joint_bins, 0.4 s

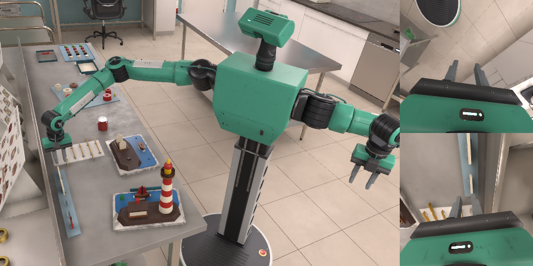R joints 52 78 -72 71 -90 70 -68, 495 -704 95, 0 1 -100, 86 -51 -1, 23. L joints 106 100 -78 134 -71 111 -143, 306 449 411, 0 -2 -100, 1 100 -2, 40. Torso joints 810. Base. Camera 1270 295 1085, -76 -33 -56, -46 88 10

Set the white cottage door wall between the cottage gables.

127 116 128 111 126 125 136 53 128 128 128 128 128 128 128 93 128 128 128 128
